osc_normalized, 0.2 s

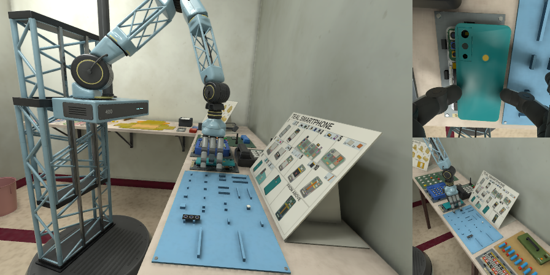R 568 86 43, 0 1 -100, 22 -97 -1, 58, tips 0 -42 166, 30 106 171, 0 39 167, -30 106 171. Camera 740 -684 314, -25 94 -22, 96 27 6

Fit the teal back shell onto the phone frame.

[-0.018, 0.056, -0.011, 0.000, 0.000, 0.000, 0.44, 0.000, 0.000, 0.000, 0.000, 0.000, 0.000, 0.000, 0.000, 0.000, 0.000, 0.000, 0.000]
